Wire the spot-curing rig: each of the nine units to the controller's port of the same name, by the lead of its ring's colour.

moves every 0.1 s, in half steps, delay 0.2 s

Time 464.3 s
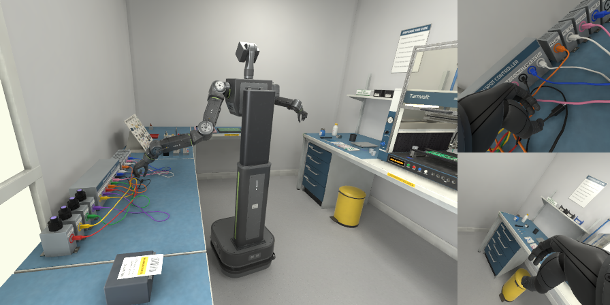C518 R656571719517595525575471559028t513519604i520560605m505560605r492534556l482532550e572525731 L377633539499600509599500515013t513472603i519447604m505446604r491467555l482467549e465568566

L489524518m500498501
L483514523
L481510527t500502500
L485516521
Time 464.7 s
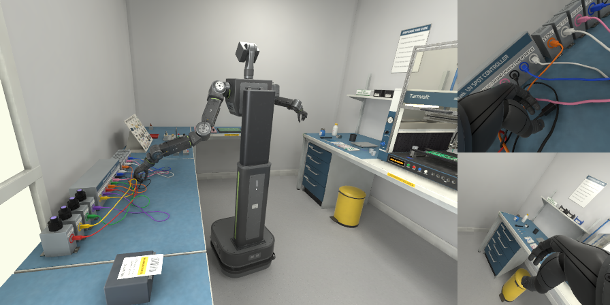C518 R655571719517595525575471559028t513519604i520560605m505560605r492534556l482532550e572525731 L376639542499600509599499515019t513475604i520445605m505444605r492466556l482467550e462570568

L492524512
L498522504
hold
hold
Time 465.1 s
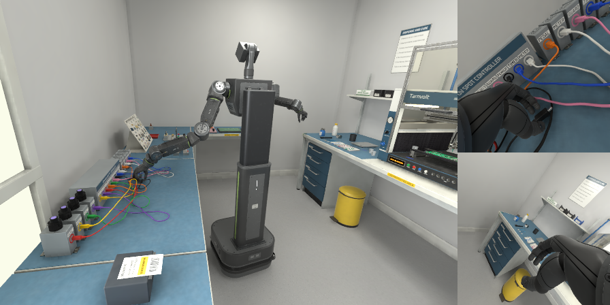C518 R655571719517595525575471559028t513519604i520560605m505560605r492534556l482532550e572525731 L373641545499600509599499515021t512477605i520444605m505444605r492467556l482467550e460570570

hold
hold
hold
Lt500495500i500505500m500504500
hold
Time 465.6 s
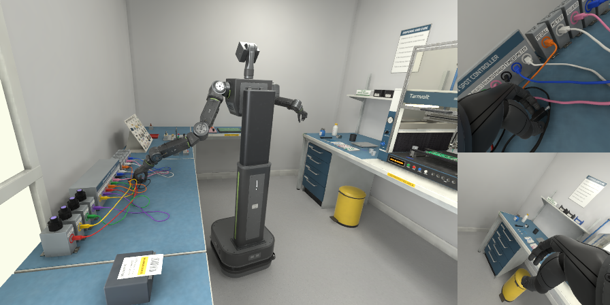C518 R656571719517595525575471559028t513519604i520560605m505560605r492534556l482532550e572525731 L373643546499600509599500515021t512477605i520444605m505444605r492467556l482467550e459570571

Lt500495500i500506500m500505500
Lt500495500i500506500m500505500
Lt500495500i500506500m500505500
Lt500500499i499501500m500505500
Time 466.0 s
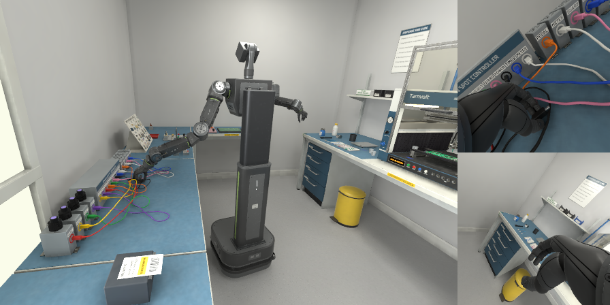C518 R656571719517595525575471559028t513519604i520560605m505560605r492534556l482532550e572525731 L373643545499600509599500515013t512473605i520449606m505446605r492467556l482467550e459570571

Lt501500499i499500499m500506499
Lt501494499i499505499m500502499
Lt501486496i499509497m500505497r500499498l501500499
Lt502479493i498512496m499508496r500500497l501500498
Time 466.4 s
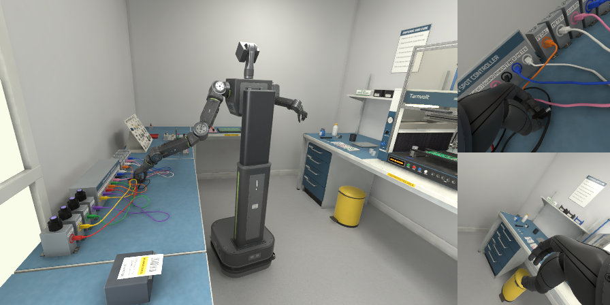C518 R656571719517595525575471559028t513519604i520560605m505560605r492534556l482532550e572525731 L373643545499600509599500515011t512473605i520451606m505450606r492467556l482467550e459570571

Lt503477491i497513495m499510496
Lr500500498l501500498
Lr500500498l500500498
Lr500500498
